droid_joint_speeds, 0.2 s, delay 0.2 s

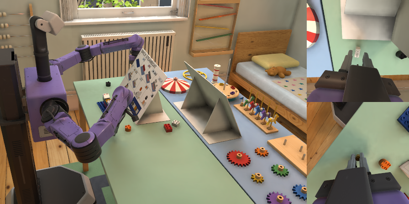R joints 125 79 70 134 -24 -117 -47, 324 -241 36, -16 13 -98, 61 80 0, 14. L joints 98 39 98 57 -34 -127 -35, 621 285 70, -4 -20 -98, -98 20 0, 34. Torso joints 483. Base. Camera 6 -1394 889, 35 79 -50, 93 -37 6

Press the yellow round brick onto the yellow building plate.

[0.06, -0.76, 0.22, -0.32, 0.09, 0.42, 0.77, 1.00, 0.01, 0.00, 0.00, 0.00, 0.00, 0.00, 0.01, 0.64, -0.002, 0.000, 0.000, 0.00]
